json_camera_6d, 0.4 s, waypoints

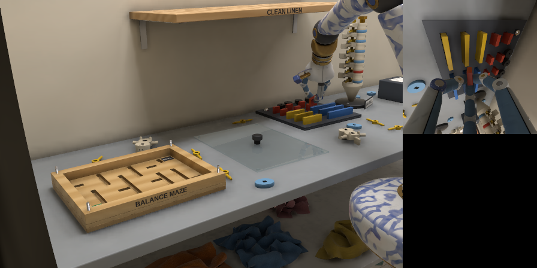R 376 -123 1427, 7 69 72, 0 -72 69, 6, tips 0 -12 146, 11 6 146, -7 4 145. Base. Camera 433, -3 -95 -32
{"arm": {"position": [0.376, -0.123, 1.427], "rotation": [-0.998, 0.050, 0.046, -0.004, -0.723, 0.691], "gripper": 0.006, "thumb": [0.000, -0.012, 0.146], "index": [0.011, 0.006, 0.146], "middle": [-0.007, 0.004, 0.145]}, "base": [0.000, 0.000, 0.000]}

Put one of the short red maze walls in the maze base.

{"arm": {"position": [0.306, -0.095, 1.336], "rotation": [-0.859, 0.290, -0.421, -0.511, -0.492, 0.705], "gripper": 0.000, "thumb": [0.001, -0.001, 0.141], "index": [0.000, -0.004, 0.139], "middle": [0.002, -0.001, 0.140]}, "base": [0.000, 0.000, 0.000]}
